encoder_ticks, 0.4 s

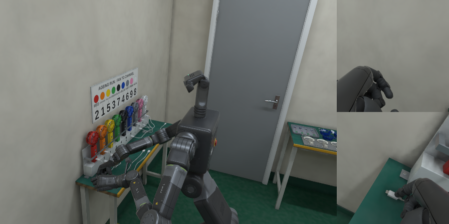R joints 48 6 -71 71 22 -59 72, 523 80 21, -6 27 -96, 100 0 -6, 65, tips 15 -7 124, 15 103 125, 7 43 74, -10 40 66, -22 39 60. L joints -1 55 -33 130 -25 -62 122, 435 261 162, 68 -32 -67, -65 -68 -34, 9, tips 17 -30 107, 18 -65 108, 7 -44 74, -10 -40 66, -21 -39 59. Torso joints 353. Base. Camera -201 1160 1023, 28 -88 -38, -94 -33 7
2599,2117,1244,2854,2298,1377,2863,65,15,-7,124,15,103,125,7,43,74,-10,40,66,-22,39,60,2041,2671,1672,3528,1761,1347,3442,9,17,-30,107,18,-65,108,7,-44,74,-10,-40,66,-21,-39,59,353,0,0,2048

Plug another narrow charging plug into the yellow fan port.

2592,2161,1255,2961,2302,1312,2875,63,15,-7,124,15,101,126,7,44,73,-10,40,66,-21,39,60,2041,2671,1673,3528,1761,1347,3442,9,17,-30,107,18,-64,107,7,-44,74,-10,-40,66,-21,-39,59,353,0,0,2048
